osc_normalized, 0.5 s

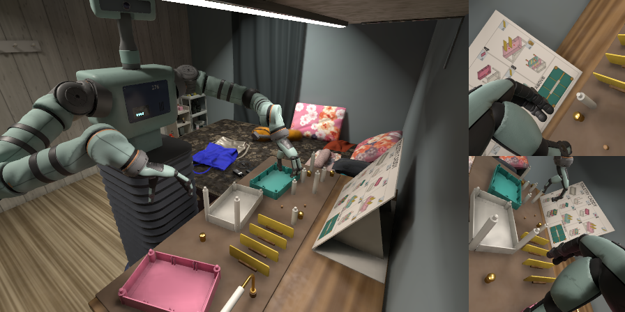R 421 -212 1020, 5 7 -100, 61 78 9, 81, tips 13 -10 103, 18 89 104, 3 90 105. L 589 154 970, -2 2 -100, -97 23 2, 39, tips 13 -13 104, 18 -64 105, 3 -64 105. Base. Camera 852 -509 1374, -53 72 -44, 81 59 -2

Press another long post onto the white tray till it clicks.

[-0.001, 0.002, 0.001, 0.000, 0.000, 0.000, -1.00, 0.000, 0.000, 0.000, 0.000, 0.000, 0.000, 0.000, 0.000, 0.000, 0.272, 0.691, -0.069, -0.020, -0.023, 0.382, 0.03, 0.000, 0.000, 0.000, 0.000, 0.000, 0.000, 0.000, 0.000, 0.000, 0.000, 0.000, 0.000]
